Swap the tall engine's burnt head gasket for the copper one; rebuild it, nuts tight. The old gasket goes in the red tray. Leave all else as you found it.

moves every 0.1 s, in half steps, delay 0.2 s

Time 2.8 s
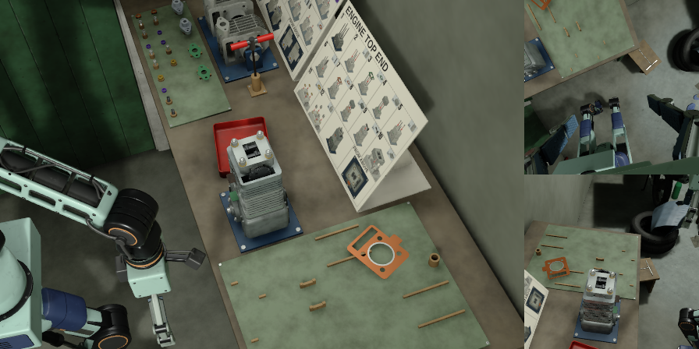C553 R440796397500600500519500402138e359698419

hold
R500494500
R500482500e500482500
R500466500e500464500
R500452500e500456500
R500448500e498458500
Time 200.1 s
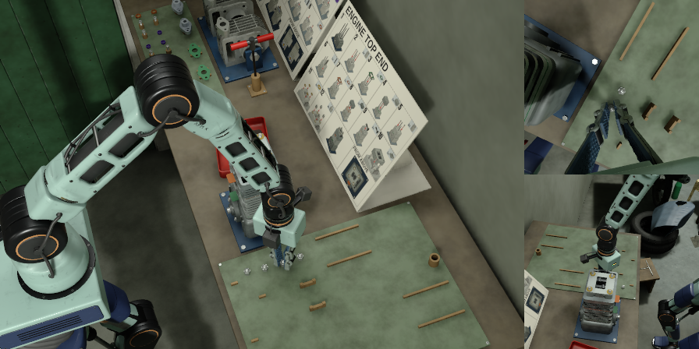C553 R490861456500600500590500457013e450712448

hold
hold
R500478500500494500500
R500454498500484500500
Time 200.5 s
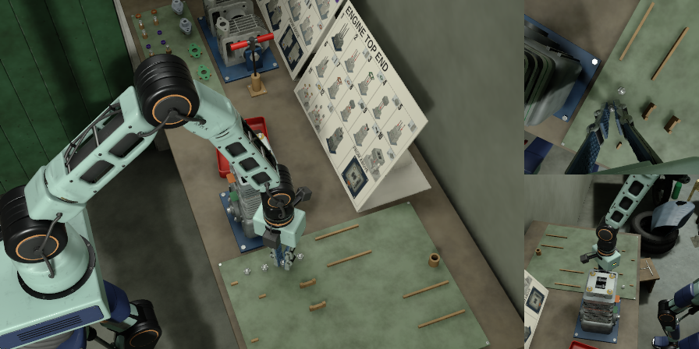C553 R490861456500600500590500457012e450712448

R500424498500462500500
R500402500500440502500
R498390500500430502500
R498390498500428500500
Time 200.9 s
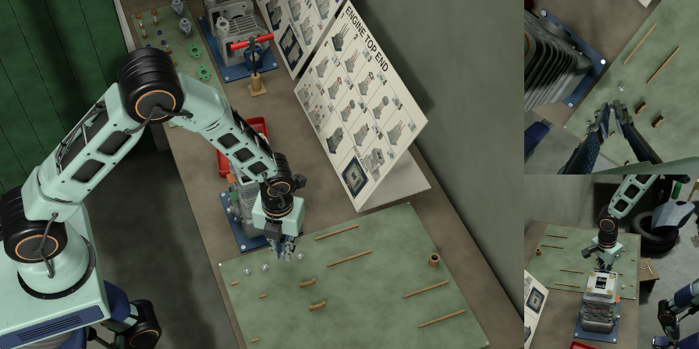C553 R490846456500600500599500483012e442702443

R498390498498428500500e438450464
R500390500498428502500e441458471
R500388502500426502500
R500392502500428502500
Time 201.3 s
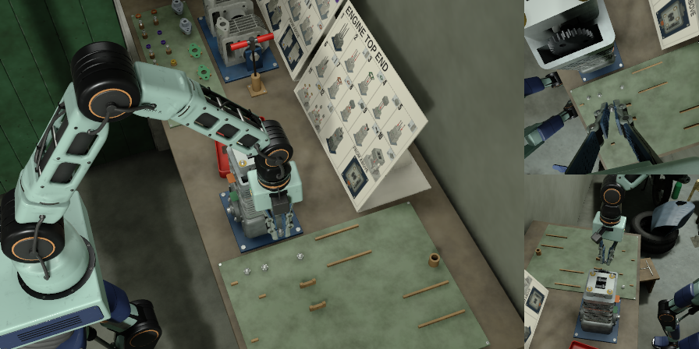C553 R490821456501600500593499537012e429690434

R494400511500428502500
R484420527500430502500
R473444549500430500500
R461468569500434500500
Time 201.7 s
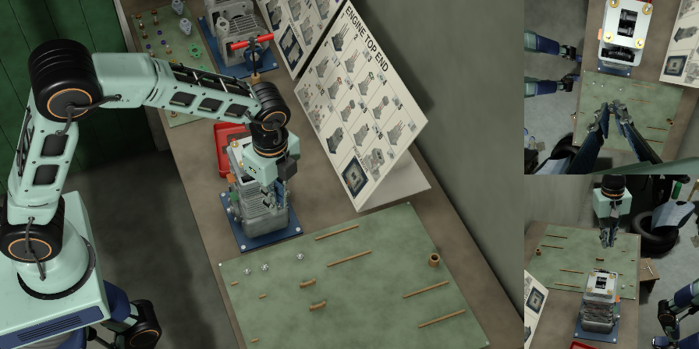C553 R488800458500600500561500579012e418684430

R453488586500434502500
R447498595500434502500
R447502597500436500500
R445500597500438500500
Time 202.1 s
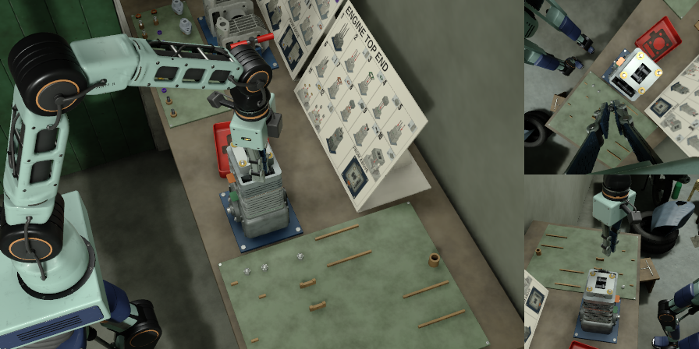C553 R479796476500600500515500599012e414683433

R448502589502442500500
R457506575502450500500
R474514548502468500500
R487522524502486500500
